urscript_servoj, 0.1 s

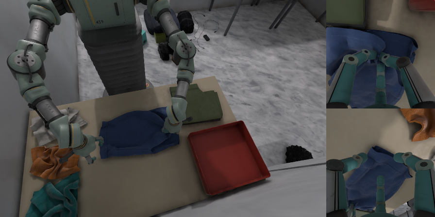R joints 90 17 -115 46 -98 85 2, 656 -207 121, 0 0 -100, -100 0 0, 60, tips 0 -38 147, 33 19 146, -33 19 147. L joints 75 18 -92 47 -123 89 33, 636 194 41, 0 1 -100, 87 49 0, 5, tips 0 2 146, 12 -9 146, -13 -7 144. Torso joints 407. Base. Camera 885 30 897, -41 16 -90, 28 96 5
servoj([1.5654, 0.3023, -2.0009, 0.8077, -1.7030, 1.4895, 0.0328]) # right
rq_move(148) # right
set_thumb([0.000, -0.038, 0.147]) # right
set_index([0.033, 0.019, 0.146]) # right
set_middle([-0.033, 0.019, 0.147]) # right
servoj([1.3038, 0.3125, -1.6131, 0.8190, -2.1419, 1.5557, 0.5826]) # left
rq_move(245) # left
set_thumb([0.000, 0.002, 0.146]) # left
set_index([0.012, -0.009, 0.146]) # left
set_middle([-0.013, -0.007, 0.144]) # left
set_torso([0.407])
set_base([0.000, 0.000, 0.0000])

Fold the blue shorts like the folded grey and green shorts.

rq_move(147) # right
set_thumb([0.000, -0.037, 0.147]) # right
set_index([0.033, 0.019, 0.147]) # right
servoj([1.3035, 0.2815, -1.6219, 0.7558, -2.1214, 1.5446, 0.4495]) # left
rq_move(212) # left
set_thumb([0.000, -0.022, 0.128]) # left
set_index([-0.019, 0.011, 0.121]) # left
set_middle([0.014, 0.008, 0.124]) # left
set_base([0.000, 0.000, -0.0002])
